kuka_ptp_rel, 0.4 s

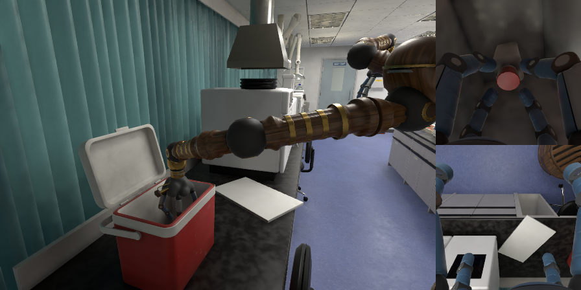R joints -42 110 71 110 64 100 17, 573 -365 630, 0 0 -100, 0 100 0, 195, tips 0 -110 179, 109 0 179, 0 109 179, -109 0 179. L joints 75 82 -107 67 -91 72 68, 621 751 171, 0 0 -100, 26 97 0, 56, tips 0 37 179, 38 0 179, 0 -38 179, -38 0 179. Torso joints 481. Camera -305 993 737, 88 -40 -26, -42 -91 0

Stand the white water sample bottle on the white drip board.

R: PTP_REL {A1 0.00, A2 0.02, A3 -0.01, A4 0.04, A5 -0.01, A6 -0.01, A7 -0.05}
L: PTP_REL {A1 -0.43, A2 -0.79, A3 -0.34, A4 -0.97, A5 -0.31, A6 -0.64, A7 -0.34}
L: GRIP(29.6)
L: SET_thumb({thumb_x 0.0, thumb_y -7.6, thumb_z -0.8})
L: SET_index({index_x -8.2, index_y 0.0, index_z -1.6})
L: SET_middle({middle_x 0.0, middle_y 8.0, middle_z -1.6})
L: SET_ring({ring_x 8.0, ring_y 0.0, ring_z -1.6})
